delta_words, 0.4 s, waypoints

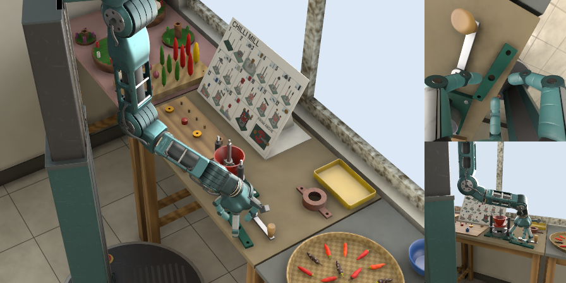R 71 1556 1324, 1 100 0, -90 1 -43, 51, tips 0 -35 142, 29 17 140, -28 16 139. Base. Camera 1590, 0 68 73, 100 0 0

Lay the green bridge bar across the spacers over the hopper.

R down 2 tipaway 0 close 7t500502495i499499496m501500498 B500500500
